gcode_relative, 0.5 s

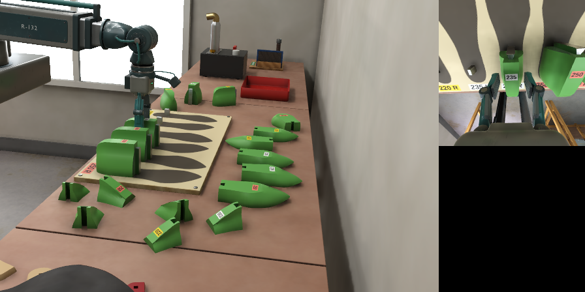R 529 -16 83, 0 0 -100, 0 -100 0, 48. Camera 907 -1310 493, -11 94 -33, 99 14 5

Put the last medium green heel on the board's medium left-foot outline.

G91 G1 X3.2 Y41.3 Z45.0 A0.0 B0.0 C-5.6 S51.4
